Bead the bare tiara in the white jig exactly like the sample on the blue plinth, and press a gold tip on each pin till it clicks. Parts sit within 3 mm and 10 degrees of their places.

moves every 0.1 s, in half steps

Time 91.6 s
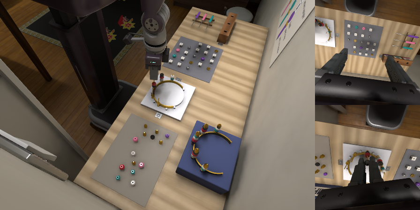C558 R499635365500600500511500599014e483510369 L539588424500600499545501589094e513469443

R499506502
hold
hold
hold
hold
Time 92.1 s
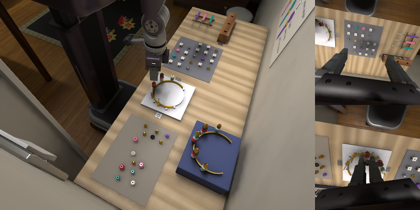C558 R499636365500600500511500599014e484510369 L539588424500600499545501589094e513469443

R497510501
R498524499
R500530500
R499526502500500500510
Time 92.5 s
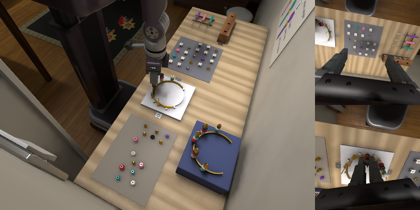C558 R499641365499600500511500599014e486515369 L539588424500600499545501589094e513469443

R497516501500500500509
R497504501
hold
R499496502
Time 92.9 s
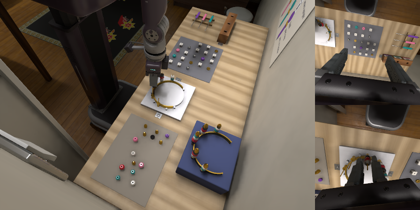C558 R499643365499600500511500599023e486517368 L539588424500600499545501589094e513469443

R499484502
R499468502
R499454502500508500500e474462509
R497450501500516500500e473458508 Le500500500
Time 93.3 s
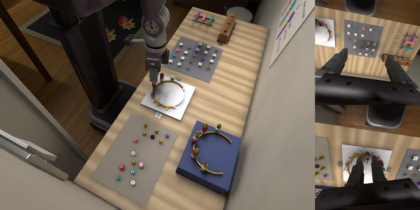C558 R499635365500600500515500599023e483511369 L539588424500600499545501589094e513469443

R495462494500524500500
R494478484500532500500
R489492466500534500500
R481502446499534502500
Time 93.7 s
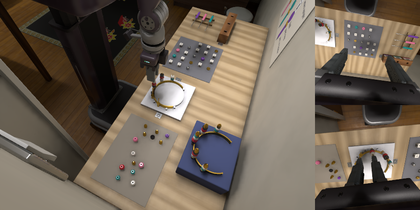C558 R498631361500600500534500594023e480506367 L539588424500600499545501589094e513469443

R477508428499534502500
R472512420500534500500
R472514418498536499500
R471516415497536501500
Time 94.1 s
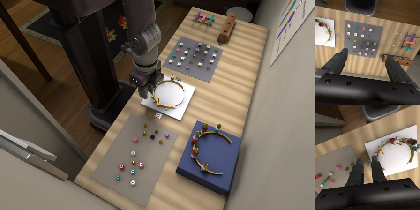C558 R493634344500600501558499582023e477509355 L539588424500600499545501589094e513469444

R473516416497534501500
R472516418497534501500
R471516415497534501500
R471516415497534501500
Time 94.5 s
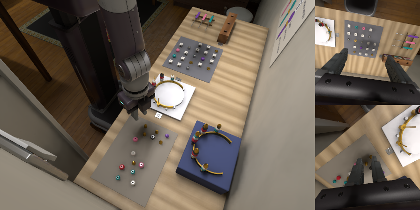C558 R487638326500600501577499564023e472514343 L539588424500600499545501589094e513469444

R472516418497534501500
R472518418499536502500
R471518415499536502500
R471516415497534501500
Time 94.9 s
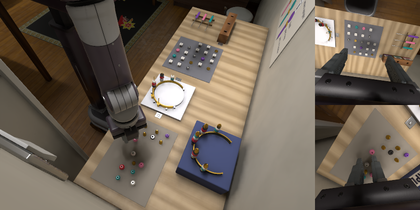C558 R481642308500600502591499542023e466521332 L539588424500600499545501589094e513469444

R473516416496534502500
R472516418496536502500
R474516421497534501500
R477514428497532501500
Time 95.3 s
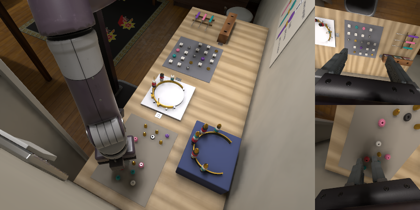C558 R476646290500600501599500517023e462529323 L539588424500600499545501589094e513469444

R481510443497528501500
R486504461497520501500
R494500481497510501500
hold
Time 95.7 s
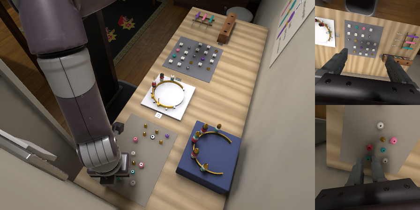C558 R473648280500600500600500501023e459534320 L539588423500600499545501589094e513469444

R500498500
R499498502
R499500502
R499510502
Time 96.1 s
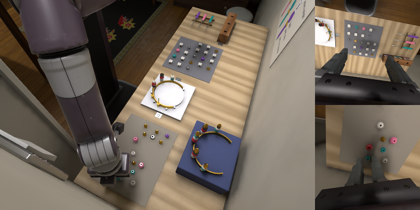C558 R473648280500600500600500502023e459534320 L539588424500600499545501589094e513469444

R501522503
R499526504
R501524503e498530503 Le500500500
R499516502
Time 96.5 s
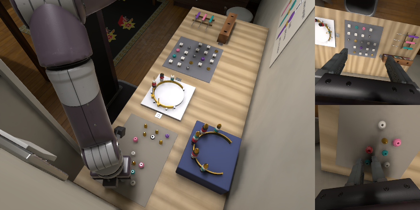C558 R473654280500600500600500502023e459540319 L539588423500600499545501589094e513469444

R498510503
R499502502
hold
R501498503500500500486
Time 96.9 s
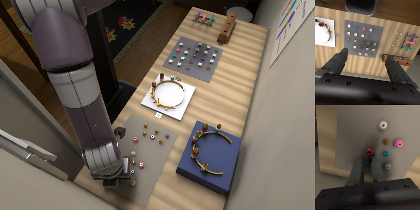C558 R473655280500600500600500502023e459541320 L539588424500600499545501589094e513469444

hold
hold
hold
R498494503
R498478503
